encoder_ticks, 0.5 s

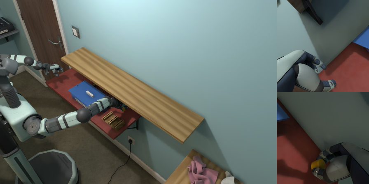R joints 119 41 41 76 30 -3 -51, 660 -325 839, 9 0 -100, 99 5 9, 15, tips 13 27 104, 20 54 105, 5 54 105, -8 36 47. L joints 161 60 34 130 50 15 -25, 491 265 955, 26 -9 -96, -97 -5 -26, 18, tips 13 -18 104, 13 -61 105, 5 -36 62, -8 -34 56. Torso joints 599. Base. Camera -100 -1203 2116, 53 50 -69, 70 -72 1
3399,2512,2513,2914,2392,2016,1464,15,13,27,104,20,54,105,5,54,105,-8,36,47,3879,2725,2435,3527,2615,2219,1762,18,13,-18,104,13,-61,105,5,-36,62,-8,-34,56,599,0,0,2048

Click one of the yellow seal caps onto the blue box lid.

3502,2587,2504,3087,2431,2098,1490,0,15,49,95,18,43,101,5,41,99,-8,36,47,3878,2725,2434,3526,2614,2220,1762,18,13,-17,104,13,-60,105,5,-36,62,-8,-34,56,599,0,0,2048
